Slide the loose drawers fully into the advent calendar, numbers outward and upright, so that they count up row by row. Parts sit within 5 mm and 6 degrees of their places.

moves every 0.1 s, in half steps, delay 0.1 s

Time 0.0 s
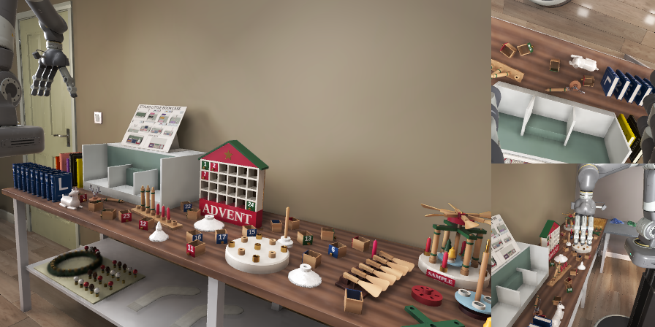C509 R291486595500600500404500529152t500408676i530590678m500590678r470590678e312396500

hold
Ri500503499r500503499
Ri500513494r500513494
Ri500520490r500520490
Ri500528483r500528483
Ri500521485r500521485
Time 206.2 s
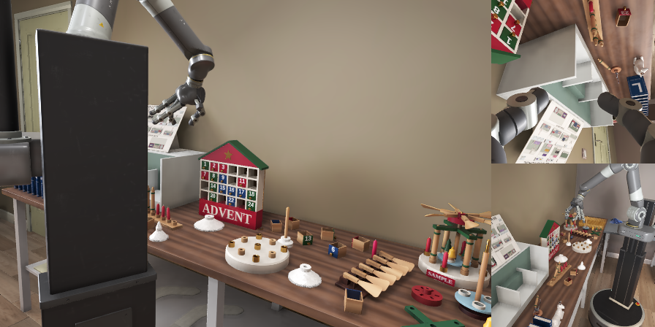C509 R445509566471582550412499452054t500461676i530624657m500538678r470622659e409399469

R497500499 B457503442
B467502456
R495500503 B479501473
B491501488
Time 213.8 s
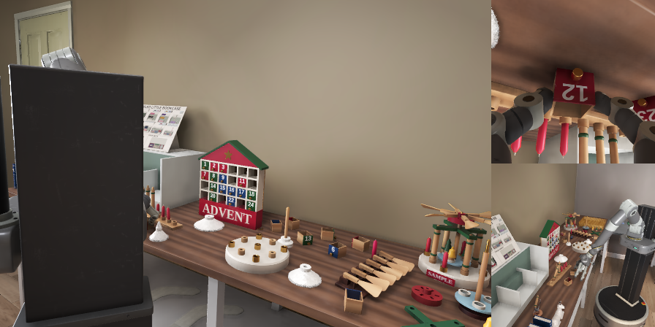C509 R397616564507582557401499514037t500468676i530619662m500528678r470618662e363472487

Ri500492506r500492506
Ri500492505r500492505
Ri500492505r500492505
Ri500492505r500492505
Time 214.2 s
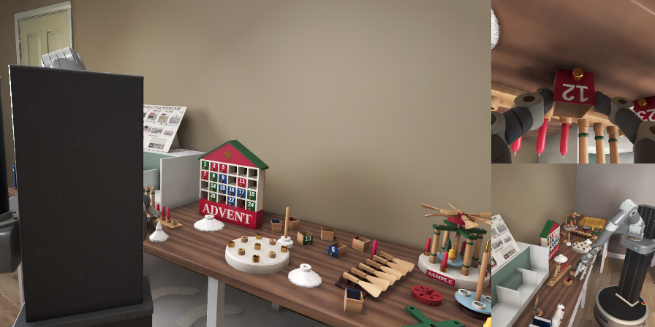C509 R397616564507582557401499514037t500468676i530609669m500528678r470608670e363472487

Ri500492505r500492504
R502500499i500492504
hold
Rr500495502
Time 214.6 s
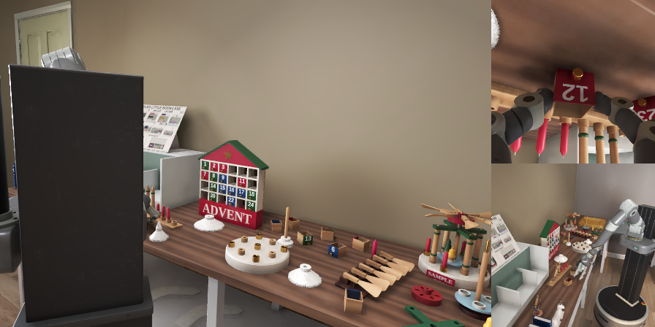C509 R397616564507582557401499514037t500468676i530598675m500528678r470599674e363472487

Ri500497501
hold
R502488499
R508470498
R526454493502498499500
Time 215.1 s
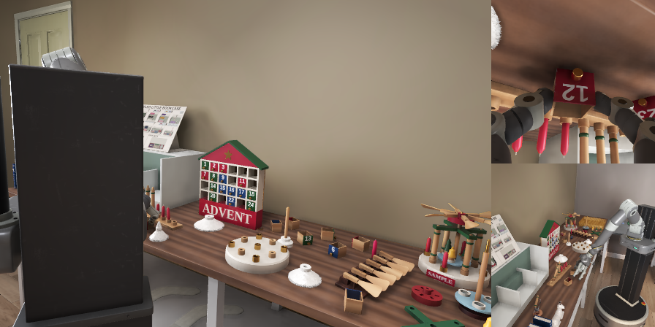C509 R397613564507582557401499513037t500468676i530595676m500528678r470595676e365469486

R552448489504496500500
R575452484507496500500
R590458482507496500500
R599462481506496499500
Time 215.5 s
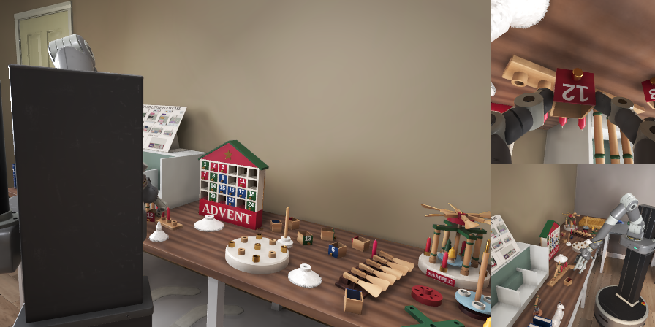C509 R410603561506580560401499511037t500468676i530595676m500528678r470595676e375461485

R600462483504496500500
R601462485
R600462488
R600462490500502500500
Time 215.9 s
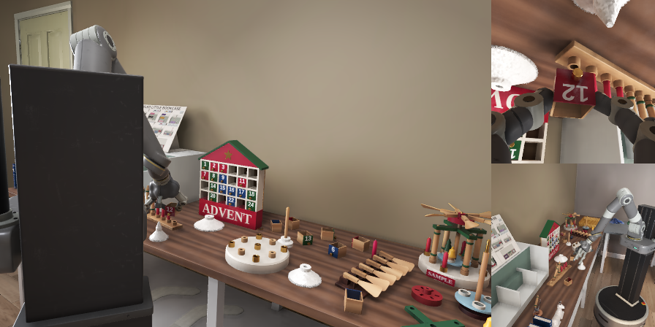C509 R432595557505578563400499509037t500468676i530595676m500528678r470595676e392454485

R599462493499504498500
R599460498497508499500
R600460502496512500500
R599460505497514502500
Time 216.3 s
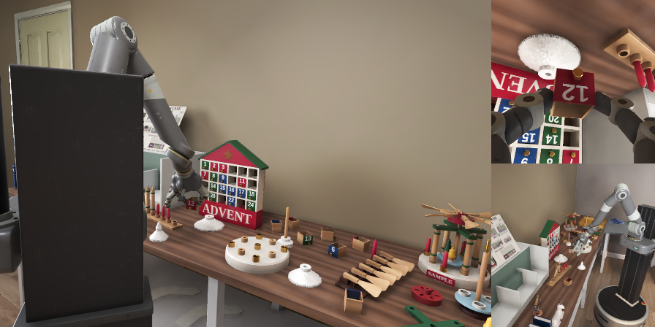C509 R454586556508579561401500513037t500468676i530595676m500528678r470595676e407448482

R599462507498516501500e541490487
R598460510497518499500e534494491
R597462513496520500500e534496493
R598462517496520500500
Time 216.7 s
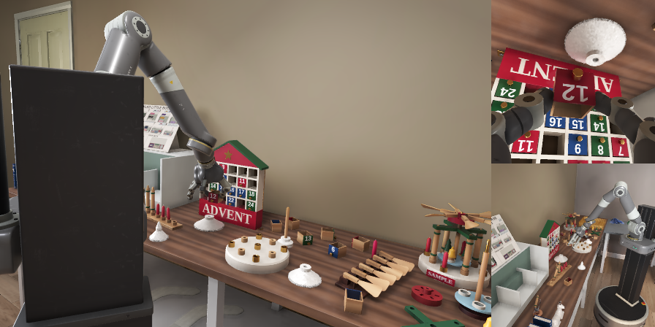C509 R476578558514580558403499525037t500468676i530595676m500528678r470595676e416447480

R596464523497518499500
R585470532497516499500
R571480539498512501500
R553488540500508500500
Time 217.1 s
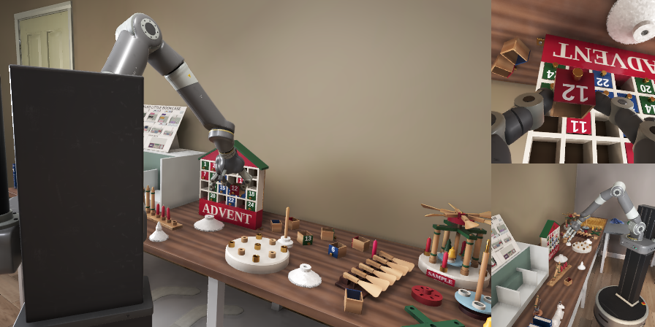C509 R496571564521582554407499537037t500468676i530595676m500528678r470595676e421451484

R533494534
R515498524
R506498510
hold
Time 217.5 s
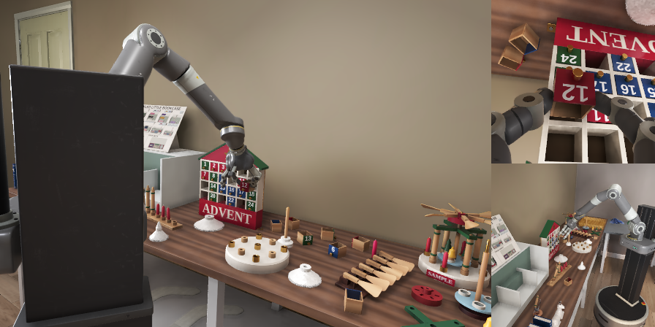C509 R502570570522582553408499539037t500468676i530595676m500528678r470595676e422454488

R500498500
hold
R499500503
R503498505500498500500
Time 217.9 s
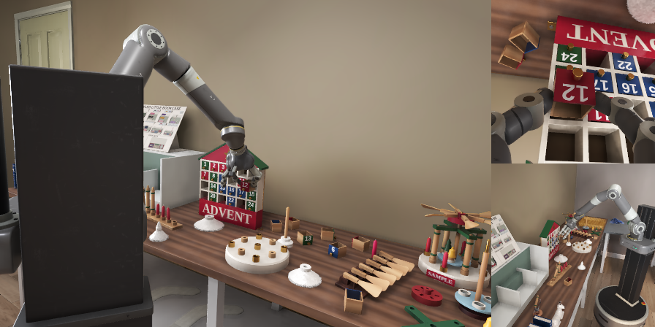C509 R503570571522581553408499539037t500468676i530595676m500528678r470595676e422454488

R505498509499496498500
R506500510
R504500510
R505500509
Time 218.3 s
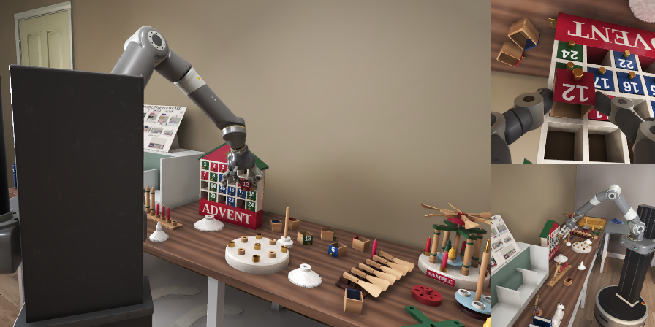C509 R504570573522582553407500538037t500468676i530595676m500528678r470595676e423455489

R505500509
R506500510
R506498510
R506498510
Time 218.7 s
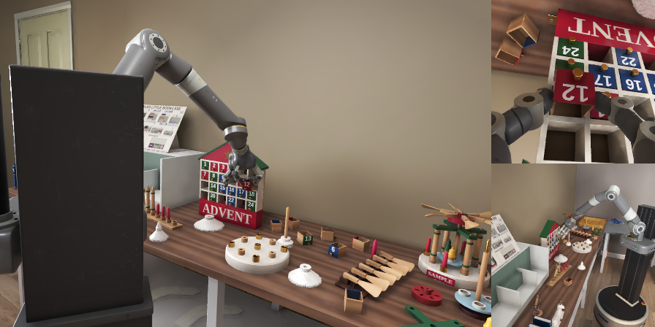C509 R505570575522582553407500538037t500468676i530595676m500528678r470595676e424457491

R506500510
R505500509
hold
R501498502
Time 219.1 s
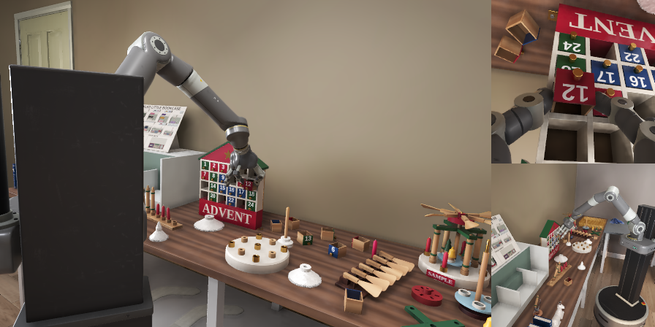C509 R506570577522582553407500538037t500468676i530595676m500528678r470595676e424458492

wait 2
Rt500526491m500462484
Rt500510498m500485496
Rt500499500m500500501
Rt500498500m500501500
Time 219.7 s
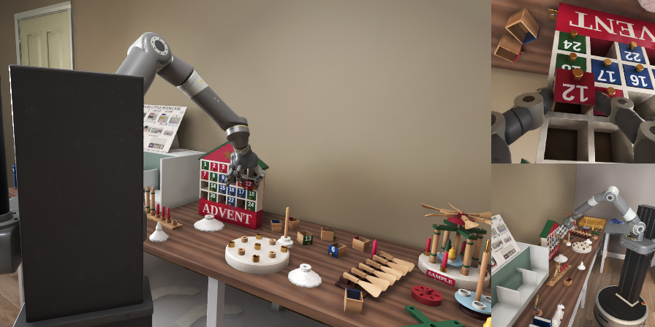C509 R506570577522582554407500538039t500467676i530595676m500530679r470595676e424458492

Rt500497499m500502499
Rt500496499m500503499
Rt500493499i500513493m500507499r500513493
Rt500495500i500517491m500506500r500517491
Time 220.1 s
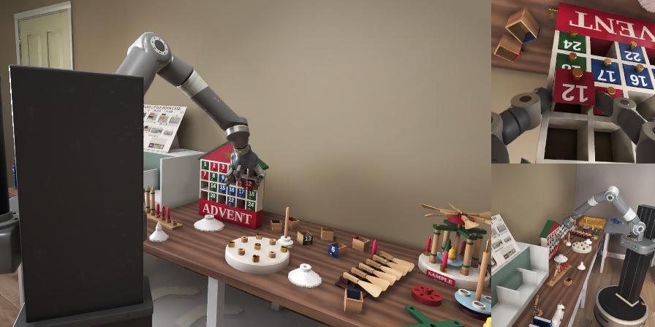C509 R506570577522582554407500538048t500463676i530598675m500534678r470597675e424458492

Rt500498500i500517490r500517490
Ri500515489m500501500r500515489
R499500498i500513490r500513490
R490500483
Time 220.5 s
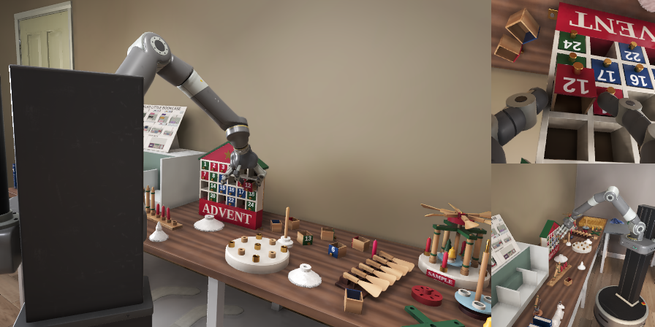C509 R506570577522582553407500538054t500460675i530619661m500537678r470619662e424458492

R480500468i500506496r500506496
R473500460
R469502465500498500500r500501499
R468506482500496500500
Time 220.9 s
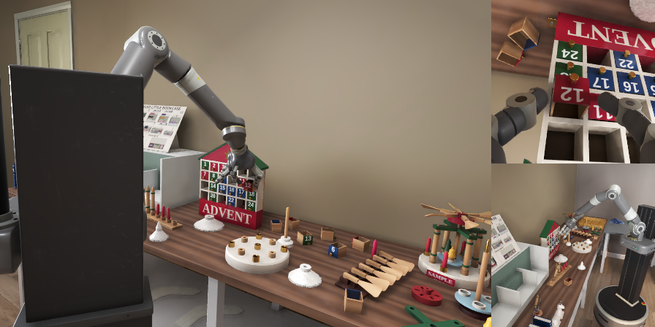C509 R502570570522581554407500538054t500460675i530624658m500537678r470624657e422453487

R467508499500496500500i500502498
R473508514498494501500
R482506525
R501502532500496500500
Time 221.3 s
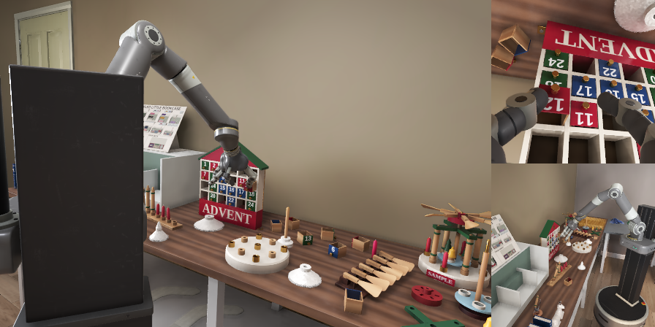C509 R495571571520582554406500534054t500460675i530623659m500537678r470624657e420453487

R515500536500498500500
R523498533
R521496530
R514496522
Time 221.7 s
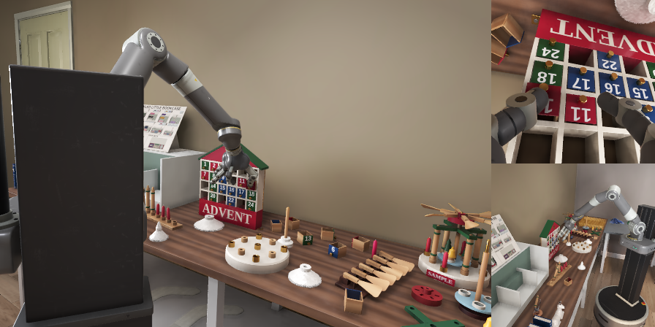C509 R499571579519582554406500533054t500460675i530623659m500537678r470624657e422457492

R509498515
hold
Rt500498501
hold
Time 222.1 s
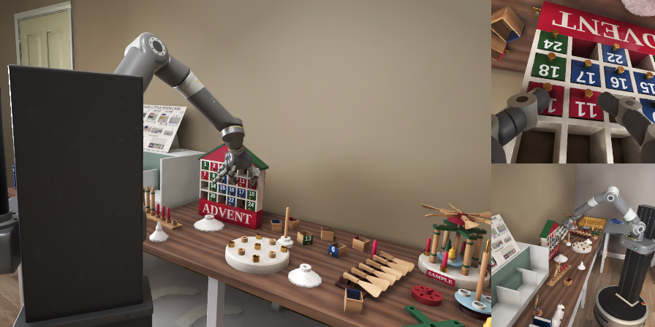C509 R500571580520582554406500534052t500462675i530623659m500537678r470624657e422458493

hold
R497500483t500493501m500504500
R494500456501500502500t500492501
R511498430501502502500t500495500m500503500
R532494419502504499500t500499500
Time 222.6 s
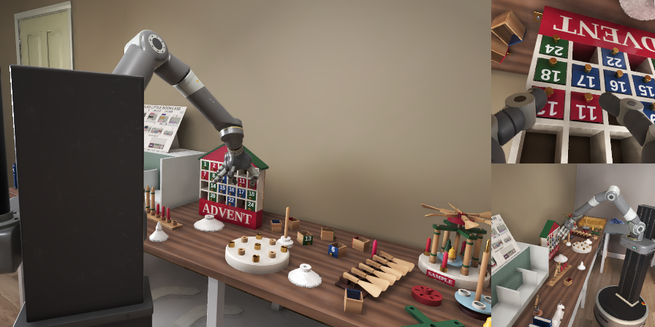C509 R500571572520582554406500535061t500456676i530623659m500541678r470624657e423454488

R551498419502506499500
R565502422500506500500
R576502425500508500500
R581506429502510499500
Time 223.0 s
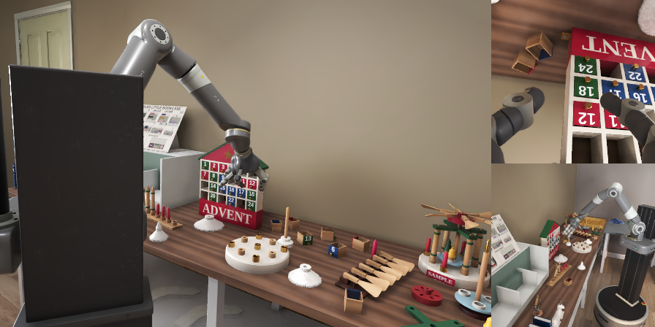C509 R514571554523581554408500539061t500456676i530623659m500541678r470624657e430451483

R583508433502510499500
R583510433502512499500
R584510434502514499500
R584514439503512498500
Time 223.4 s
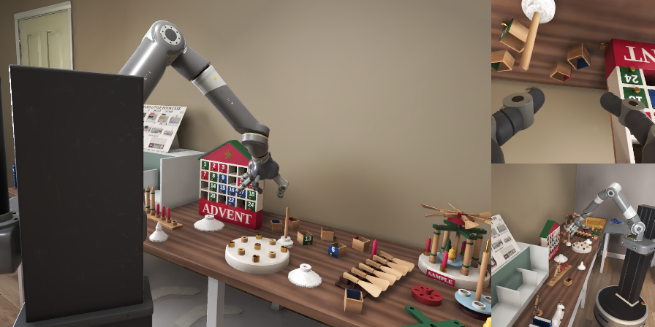C509 R530572541528580553411500546061t500456676i530623659m500541678r470624657e441453482

R585518440503514498500
R585522440503514498500
R584526441503514498500
R585530443503516498500
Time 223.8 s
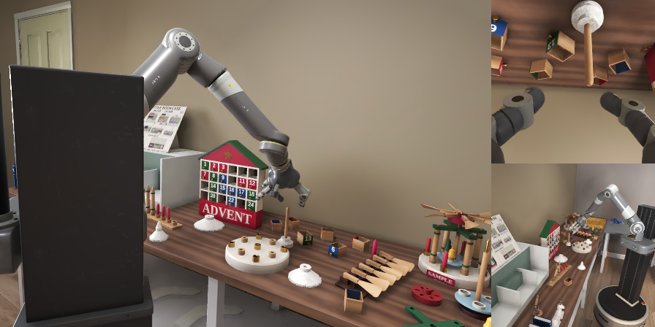C509 R549577528534578552416499555061t500456676i530623659m500541678r470624657e453459482

R585534448502516496500e555544509
R584540453502516496500
R581552464502514496500
R578562478502512496500
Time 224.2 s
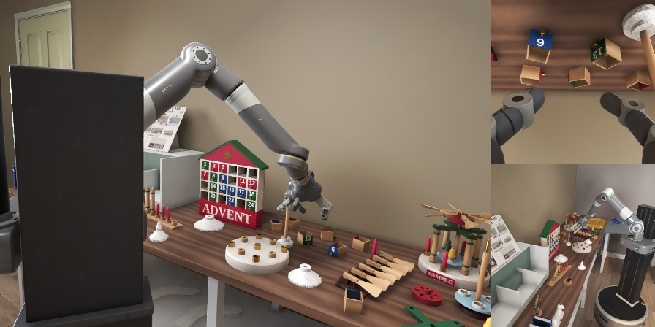C509 R568585517541577549423499564061t500456676i530623659m500541678r470624657e466470483

R562568495502510496500
R546566509
R528550515502502499500
R517534513
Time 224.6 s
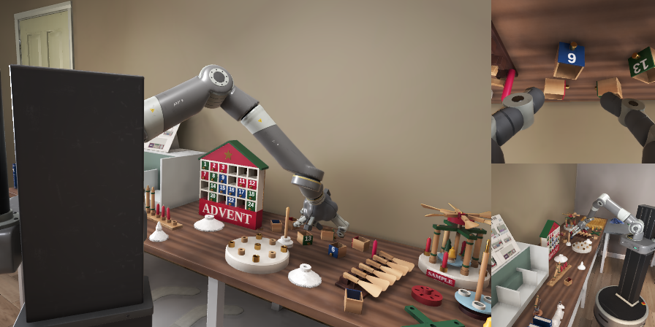C509 R581599516544576548427500568061t500456676i530623659m500541678r470624657e476484485

R506516510
hold
hold
hold
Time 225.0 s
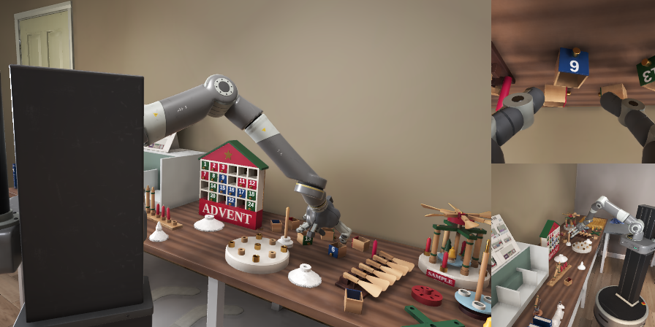C509 R583603518545575548427499568061t500456676i530623659m500541678r470624657e477486485

R500500500
hold
R505510504
R512528512499500498500
R518544517t500502500i500502498m500497500
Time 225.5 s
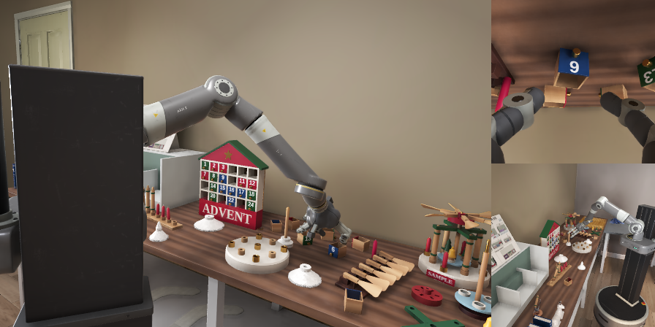C509 R584607520545575548427500568061t500456676i530623659m500541678r470624657e478489486

R520548521t500507499i500499500m500490499r500496503
R518542517t500502500i500502498m500498500r500501500
R514534515t500509499i500501499m500488498r500497503
R508522509t500501500i500505496m500503500r500502498
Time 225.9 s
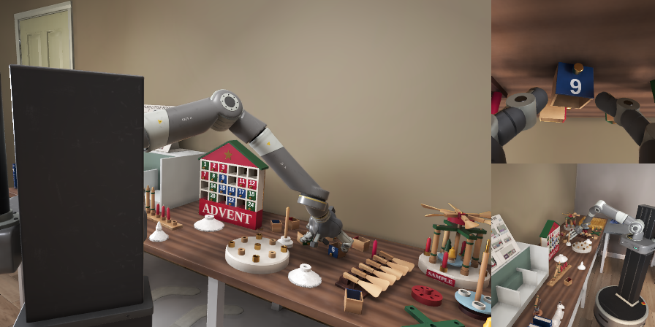C509 R588615523545576548427500568050t500461676i530620661m500534677r470623658e481499487

R503508505
Rt500497500i500504496m500506501
Rt500498500
Rt500508500m500491500r500501500
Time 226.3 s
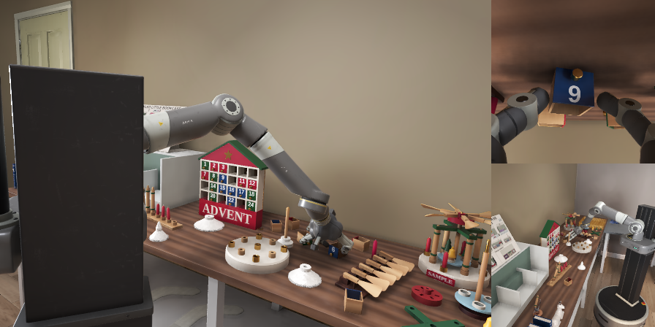C509 R588616524545575548427500568053t500461676i530624658m500537678r470624657e482500487

Rt500512500m500488500
Rt500511500m500488500
Rt500499500m500499500
Rt500509497i500497503m500482494r500497502
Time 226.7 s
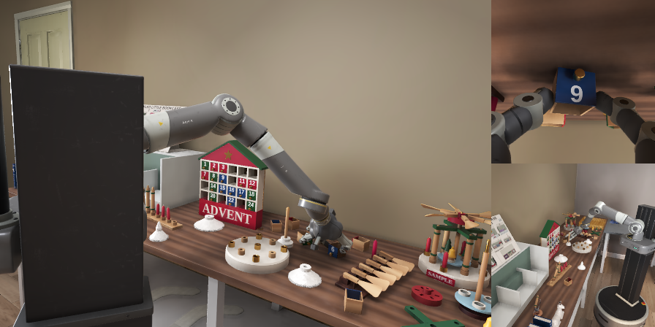C509 R588616524545575548427500568041t500467676i530624657m500531679r470625657e482500487

Rt500521492i500493506m500466485r500494505
Rt500530488i500493506m500456479r500493506
Rt500530488i500492506m500458480r500492506
Rt500531488i500492506m500457480r500492506
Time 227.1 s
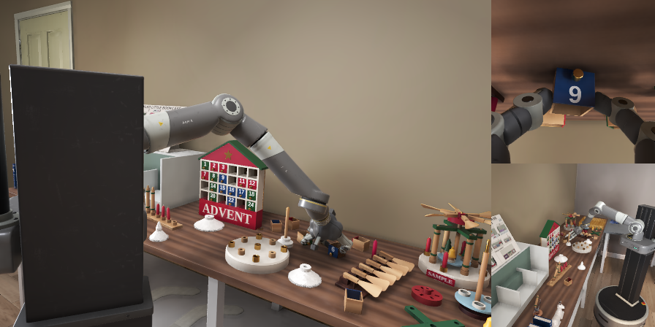C509 R588616524545575548427500568037t500468675i530617663m500528677r470618663e482500487

Ri500492506r500492506
Ri500492505r500492505
Ri500492505r500492505
Ri500492505r500492505
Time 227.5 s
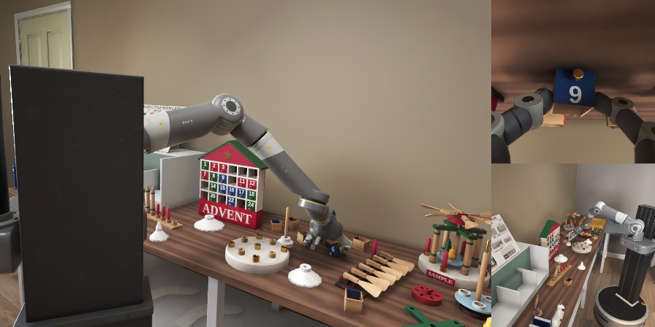C509 R588616524545575548427500568037t500468675i530606671m500528677r470606670e482500487

Ri500492505r500492505
Ri500493504r500492504
R499500498
hold
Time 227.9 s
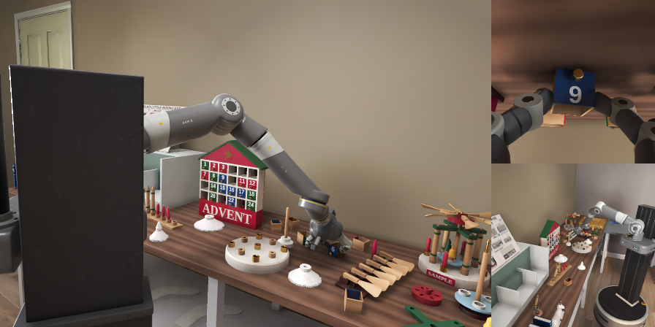C509 R588616524545575548427500568037t500468675i530599675m500528677r470598675e482500487

Rr500497501
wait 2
R499478498
R496456498
R489432497498498501500
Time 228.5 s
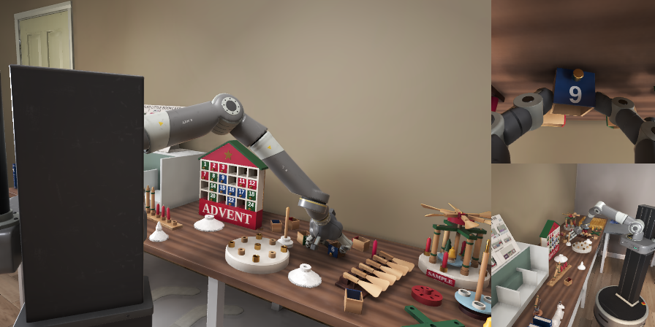C509 R588613523545575548427500568037t500468675i530598675m500528677r470595676e481496487

R477418498497494502500
R465412496495490503500
R451412493494486506500
R438418494493482507500e452428494
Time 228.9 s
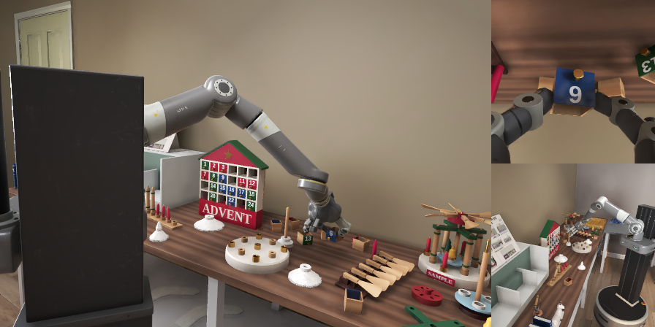C509 R580593522540578549422501563037t500468675i530598675m500528677r470595676e473481485

R429424495493482507500
R420434504494484506500
R416442512495488503500
R412450521497490502500
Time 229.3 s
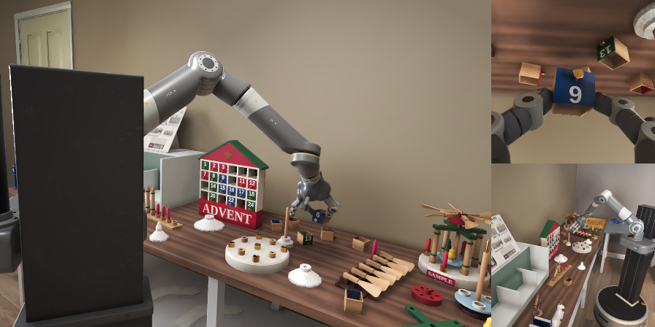C509 R564578523532581549416501554037t500468675i530598675m500528677r470595676e460466484

R408454531
R408458533498496501500
R407462536500496500500
R409468539
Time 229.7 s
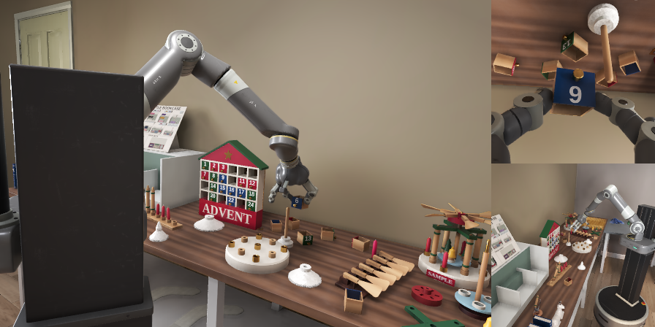C509 R543569530531581550414501551037t500468675i530598675m500528677r470595676e444454481

R410470541503498501500
R410472544
R410474544502496499500
R410476548503494498500
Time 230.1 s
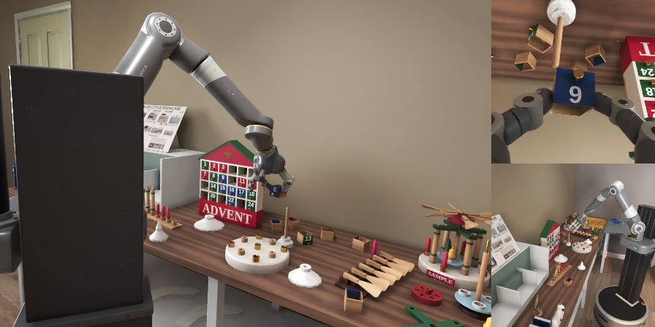C509 R523563539530580552413501549037t500468675i530598675m500528677r470595676e430446476

R412478552505494497500
R414484555505492497500
R419488559506488499500
R437492565504488500500
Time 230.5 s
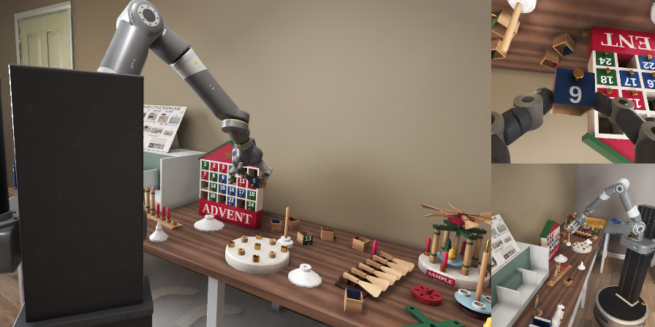C509 R507559550529577556411501545037t500468675i530598675m500528677r470595676e421441471

R459494567504490500500
R486496569
R508498563502496499500
R516498549502498499500
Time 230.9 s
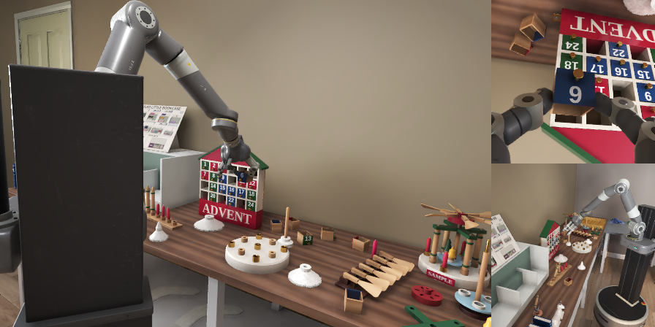C509 R500558566526576560408501539037t500468675i530598675m500528677r470595676e420445477

R517498532
R511498514
hold
hold
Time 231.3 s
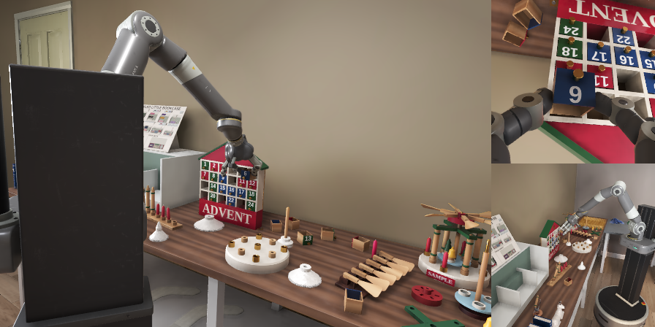C509 R503558570526575560408500539037t500468675i530598675m500528677r470595676e421447480

hold
R502500503500498500500
R504500507500494500500
R505500509500494500500
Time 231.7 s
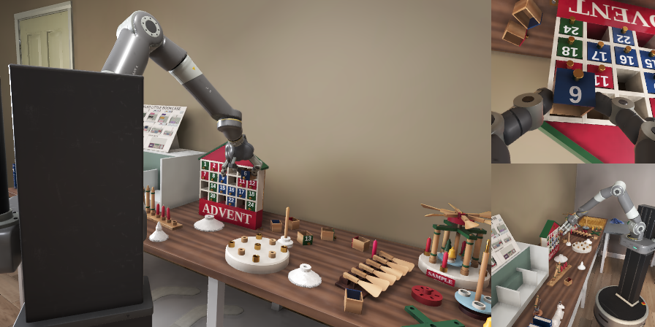C509 R503558571526575561408500538037t500468675i530598675m500528677r470595676e422448481

R506500510500496500500
R505500509
R505500509
R506500510
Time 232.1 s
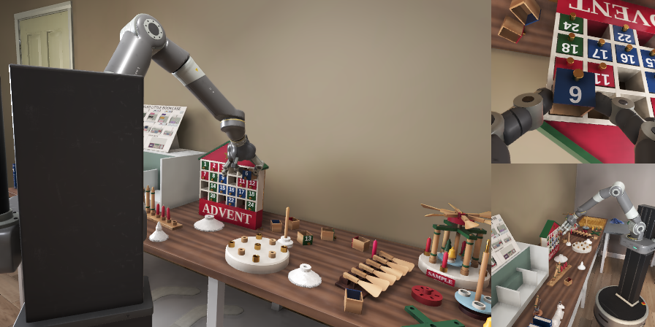C509 R504558573524575561407500536037t500468675i530598675m500528677r470595676e423449482

R505500511
R504500510
R505498509
R506498510
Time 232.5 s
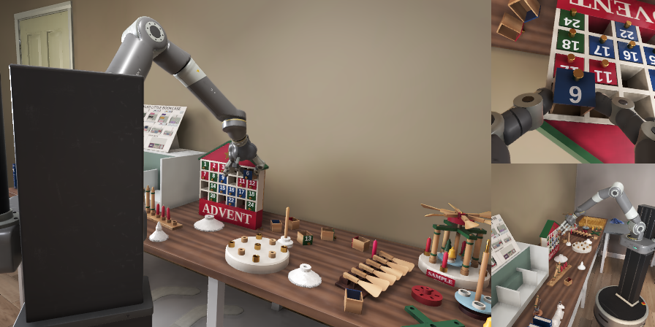C509 R505558575524575561407500536037t500468675i530598675m500528677r470595676e423450484

R505500509
hold
hold
Rt500528490i500499500m500461484
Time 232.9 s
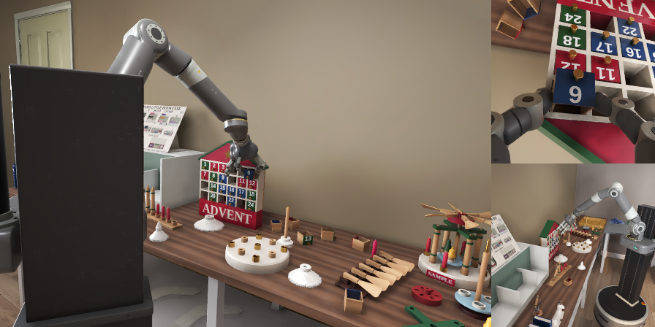C509 R506558576524575561407501536037t500468675i530598675m500528677r470595676e424451485

Rt500513497m500481495
Rt500499500i500501500m500500501
Rt500498500i500501500m500501500
Rt500497499m500502499
Rt500497500m500503499
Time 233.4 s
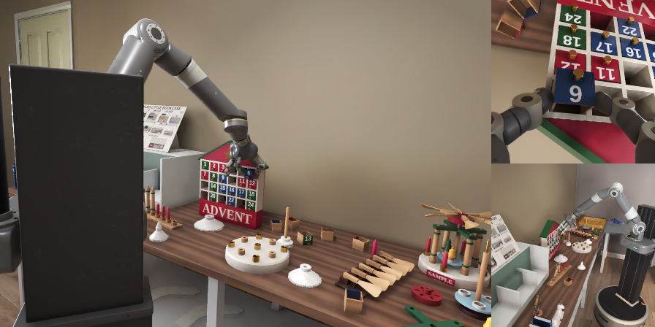C509 R506558576524575561407500536042t500466676i530599675m500531678r470595676e424451485

Rt500495500i500510494m500505500r500511494
Ri500518489m500505500r500517491
Ri500519487r500517490
Ri500512491m500502500r500515490
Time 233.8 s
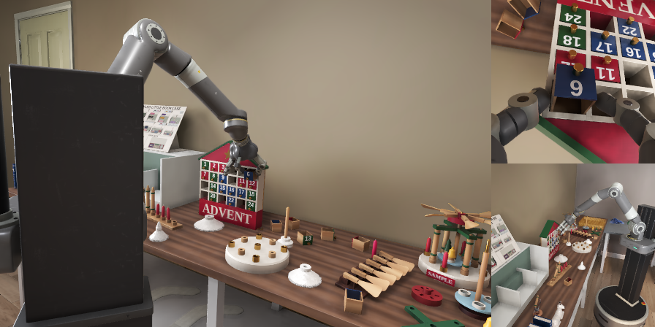C509 R506558576524575561407500536052t500461675i530615665m500536677r470610668e424451485

Ri500505496m500501501r500513490
R493500488r500510492
R482500471i500506495r500506495
R474498462i500505496r500503497
